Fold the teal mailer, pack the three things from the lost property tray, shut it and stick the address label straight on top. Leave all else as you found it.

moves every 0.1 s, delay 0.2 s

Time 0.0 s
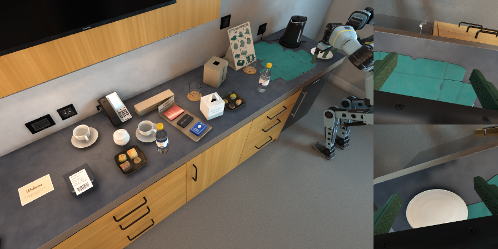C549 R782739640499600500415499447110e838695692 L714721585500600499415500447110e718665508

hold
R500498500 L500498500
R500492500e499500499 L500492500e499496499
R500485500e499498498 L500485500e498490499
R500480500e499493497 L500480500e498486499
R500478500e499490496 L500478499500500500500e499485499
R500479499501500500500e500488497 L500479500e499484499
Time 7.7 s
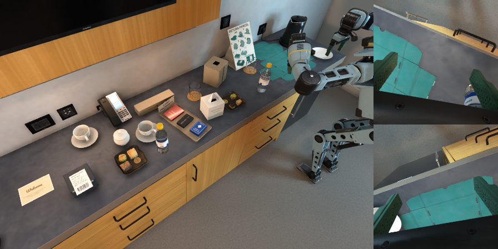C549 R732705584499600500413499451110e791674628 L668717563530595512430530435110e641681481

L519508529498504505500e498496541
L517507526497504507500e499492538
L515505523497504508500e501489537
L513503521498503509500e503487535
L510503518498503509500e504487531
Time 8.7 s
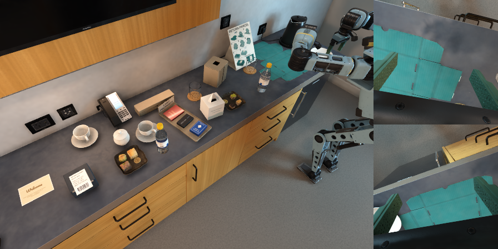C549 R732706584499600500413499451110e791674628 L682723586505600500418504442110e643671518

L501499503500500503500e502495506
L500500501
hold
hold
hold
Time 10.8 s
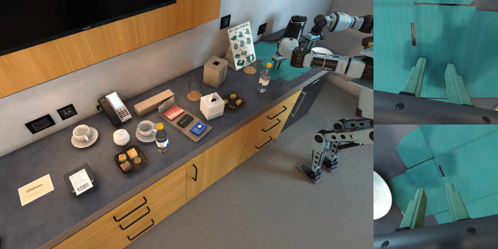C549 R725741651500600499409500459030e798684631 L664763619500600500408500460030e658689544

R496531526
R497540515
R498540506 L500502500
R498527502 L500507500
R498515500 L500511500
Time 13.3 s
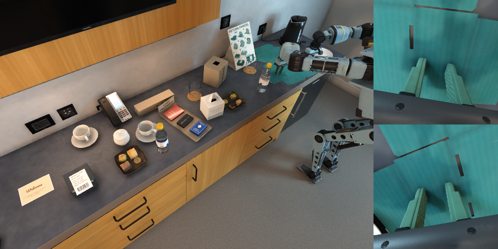C549 R732764639499600501408499460030e809695632 L666764605499600501408500460030e650688532

R506506472 L499504485
R505506481
L500504495
hold
hold
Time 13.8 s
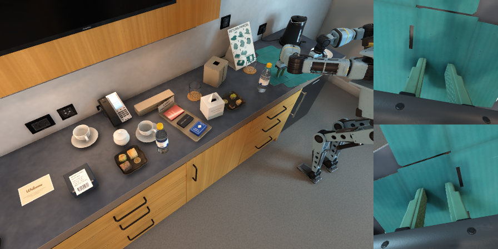C549 R734764628499600501408499460030e811696632 L666764600500600501408500460030e648688528

R503506489 L499504499
R504506480 L498504500
R504506475 L496504500
R504506474 L496504499
R503506473e497503498 L495504499
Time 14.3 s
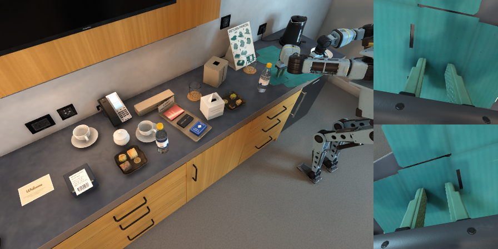C549 R735764623499600501408499460030e811697632 L666764600500600500408500460030e648688528

R503506474 L495504499
R502506482
R502505491 L497503500
R501499496 L498497500
R502491500 L496489499
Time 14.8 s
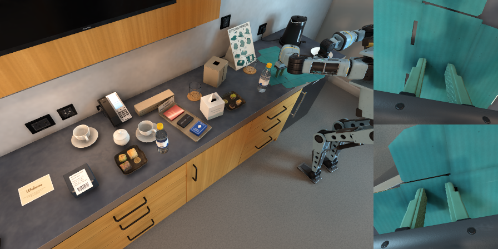C549 R736765614499600501408499460030e811698632 L664764599500600500408500460030e648688527

R508485512500501501500 L485480495501502499500e493487489
R517484525499502502540 L474477489501503497540e490485480
R520485531499502502540 L468478486501503497540e490487476
R519485532499502502540 L469480487501503497540
R519485531499502502540 L480488492501502498540
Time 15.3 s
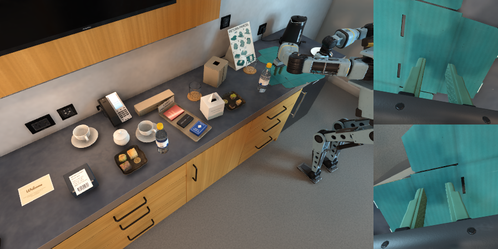C549 R741759620498600499408498461041e819694635 L656756596503600501407503462046e644683520

R519486529499502501537 L493497497500500499533
R512492518499501501500 L500500500
hold
hold
hold
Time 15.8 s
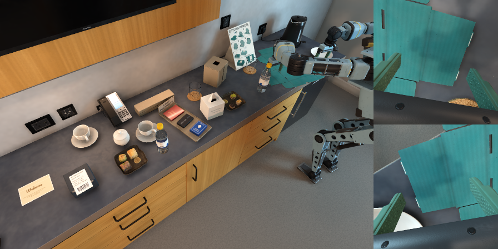C549 R749752634494600498407494464100e829691637 L650752593505600502407506464100e643681517

hold
hold
R502517506500499500500e499504499 L498517500500499500500
R503532510500498500500 L495532499
R502530508 L496531499500499500500
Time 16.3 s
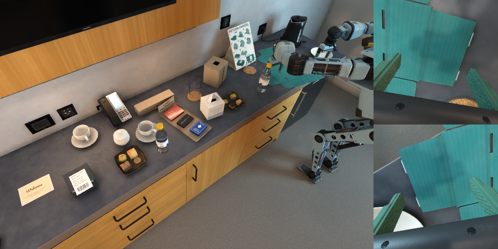C549 R749755634495600498407494463100e829691637 L649754593505600502407506463100e643682517

R500519503 L499520500
R500514500 L500514500
R501512499 L500512500
R500510500 L500508500
R500510500499500500500
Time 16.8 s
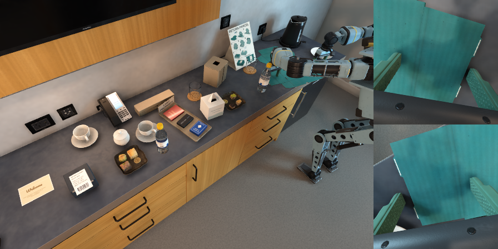C549 R750765636495600499408495462099e828696636 L648764593505600502407505462100e645687519

hold
hold
R494505497 L506504503
R489502495 L512501505
R489501494 L512500505
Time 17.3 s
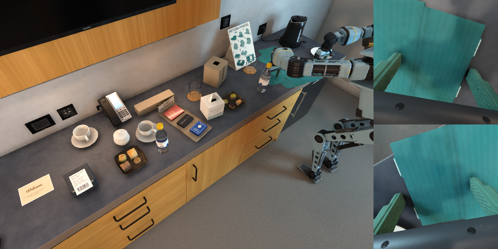C549 R749765636497600499407497462100e827696636 L648765593503600501407503462102e645687519

hold
R496497497499500502500 L504496502
R496493497 L505492502
R494489497 L506489503
R493487496 L507487504
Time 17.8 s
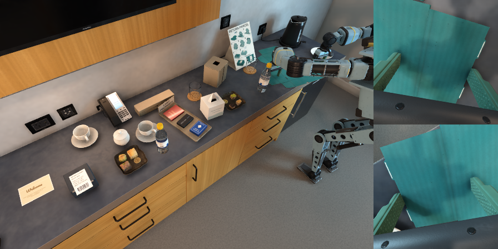C549 R748764635497600499407496462101e826696635 L650763594504600501407504462102e645687519

R491484495 L509485505e499491502
R488483495e493490502 L512484505
R486484494 L515485506
R484486493 L517487507
R482488492 L519489508
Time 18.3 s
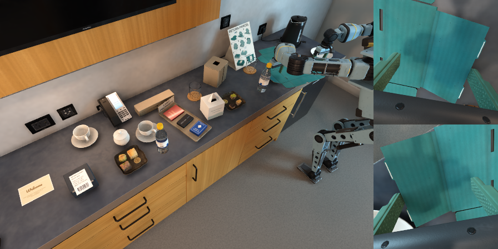C549 R745756634497600499407497463102e823692636 L653755595503600501408503462103e644683520

R481491492 L520492508
R481494492 L519495508
R486495494 L516497507
R501501500 L501502500
R517509507 L484509493
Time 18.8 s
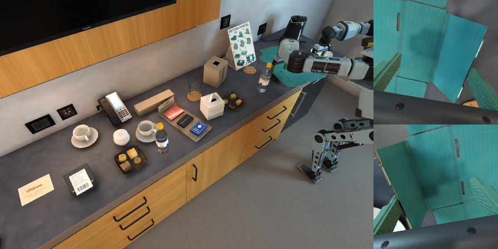C549 R737751631496600498408495462100e817690636 L661750598504600501407504463100e645681523

R527514511 L473514489
R528513511 L472513489
R519500508 L481500492
R508487504e508490503 L492486497e498491495
R502487501 L498487499
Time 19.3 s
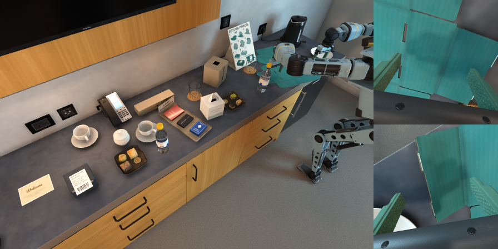C549 R748755635495600498408494462100e828692637 L650755594505600502407506463100e644683517

hold
hold
hold
hold
hold
R496495483503488499500 L507497508501521501500
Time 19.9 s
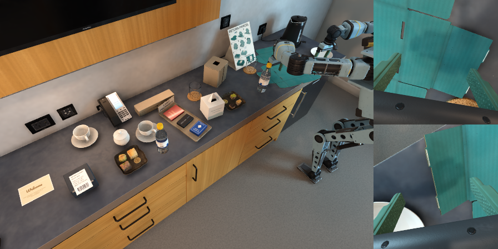C549 R749752636495600498408495462100e829690637 L649751593505600502407506463100e643681517

R491490466506476497470 L514494515501541503500
R489488459508471496500 L517493517501549504500e506496520
R490489460508471496500 L517494517501550503500e506494518
R489490460507472497500 L517494518502550503500e506496517
R487492460507472497500 L517494517502549503500e507498518
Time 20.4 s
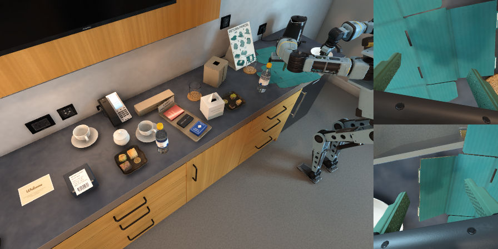C549 R745747620499600508429505430070e820687637 L656749600502600501404502529100e645680525

R483494461507472496500 L516494517501549503500e507497516
R480498463507472496500 L516494518501549503500e508497517
R476504465507471497500 L517498518501549502500e509499519
R472508469508471497500 L517500519500549500500e511500520
R470513472508472497500 L516505518499550499500e513504521
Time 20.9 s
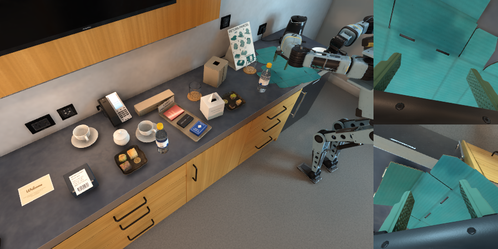C549 R735745599497598521475520405070e800683631 L665746610500600503466497594100e650679534

R467516476507472497500 L515508518499550499500e514505521
R466518478507472497500 L513514516499549499500e515507521
R468517479507473497500 L512516515498549499500
R480510487504483498500 L510517514498550499500
R493504496 L508520513499548499500
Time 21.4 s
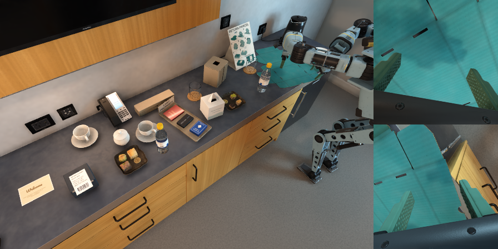C549 R718754586490594532527533410070e779684619 L673751619503600498554500584100e658682546

L507520513499540499500
L507520512499530499500
L504522507498517499500
L502523501497506499500
L500515500
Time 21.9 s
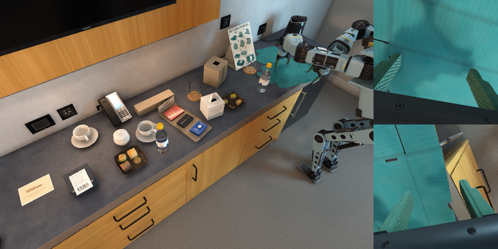C549 R716755585489594532532534411070e778684617 L676762625503600492594500534100e668689555

L502508500e502501501
L512508499e501500501
L524507497
L533507496
L531507496
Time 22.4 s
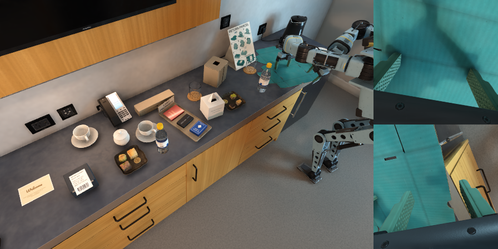C549 R716755585489594532532534411070e778684617 L680764625503600491594501534100e670689556

L522507496
hold
hold
hold
R499510503
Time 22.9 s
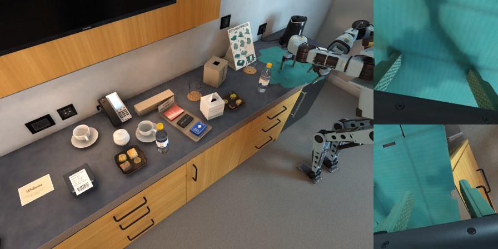C549 R716755585489594532532534411070e778684617 L688764625502600491594501533100e671690557

R497521505
R497526506e499511497
R497523506500499500500
R496513510
R495502513
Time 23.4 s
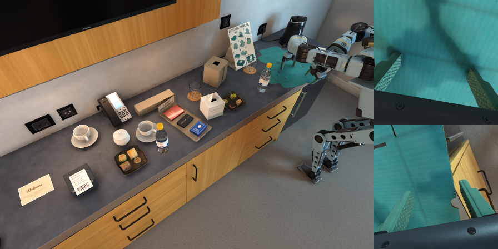C549 R715765587489594532532534412070e778689616 L688764625502600491594501533100e670690557

R496493510
R498487506
R497482507502501501500
R497479508503501502493 L503507497498500498500
R496478511503501502500
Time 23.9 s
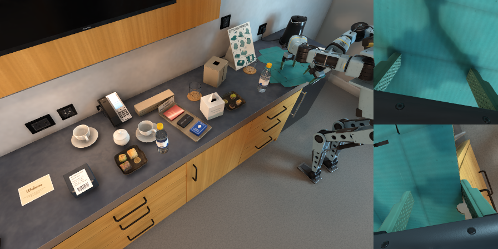C549 R714761590489594531533533412071e779687617 L688764625502600492594501533100e670690557

R494478514504501502483
R492481518506501502500e501484503
R491485520507501503482e499485501
R491490524510501504500 L502508496
R491496525512500505489
